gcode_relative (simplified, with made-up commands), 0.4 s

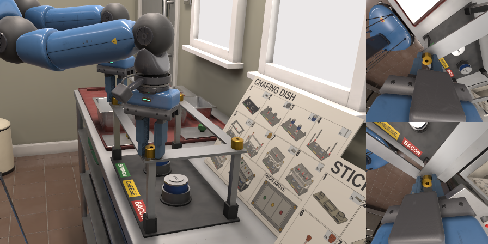R 493 -581 192, 0 0 -100, 75 -66 0, 26. L 496 -201 194, 0 0 -100, 70 -71 0, 25. Base. Camera 297 -1256 490, 34 88 -32, 94 -35 4

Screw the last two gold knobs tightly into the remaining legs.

T1 G91 G1 X0.0 Y0.0 Z0.0 A0.0 B0.0 C-43.9 S14.4
T2 G91 G1 X-0.5 Y0.4 Z-0.2 A0.0 B0.1 C-43.9 S14.0
